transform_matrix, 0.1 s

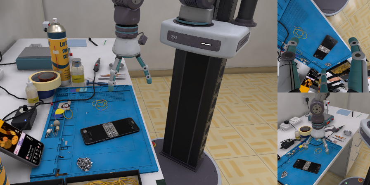R 376 -56 145, 0 0 -100, 47 88 0, 119, tips 0 -69 123, 60 34 124, -59 34 123. Camera 842 299 431, -73 -48 -49, -57 82 5
matrix: -0.885 0.467 0.004 0.376 0.467 0.885 -0.002 -0.056 -0.004 0.000 -1.000 0.145; gripper: 0.119; thumb: 0.000 -0.069 0.123; index: 0.060 0.034 0.124; middle: -0.059 0.034 0.123

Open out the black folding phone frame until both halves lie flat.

done
